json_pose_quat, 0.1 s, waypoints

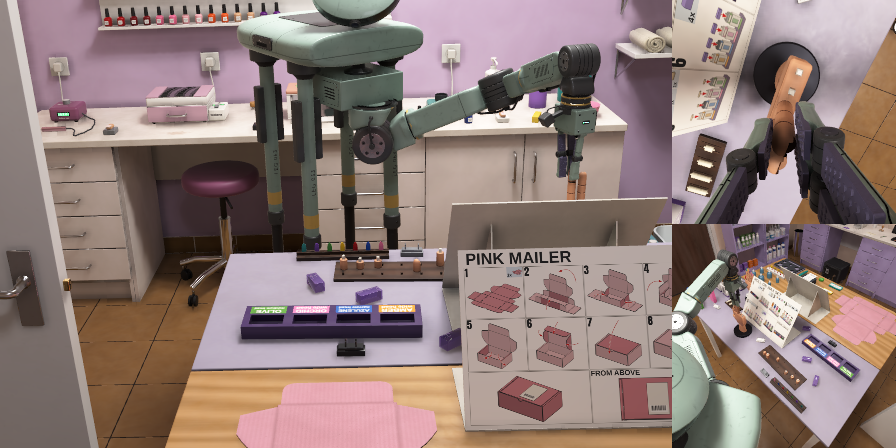R 785 157 246, 0 0 -100, -98 21 0, 17. Base. Camera 1973 -1147 830, -80 47 -38, 52 86 -4
{"arm": {"position": [0.785, 0.157, 0.246], "rotation": [0.001, -0.627, 0.779, -0.002], "gripper": 0.017}, "base": [0.000, 0.000, 0.000]}

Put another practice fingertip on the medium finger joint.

{"arm": {"position": [0.785, 0.157, 0.247], "rotation": [0.001, -0.631, 0.776, 0.001], "gripper": 0.027}}
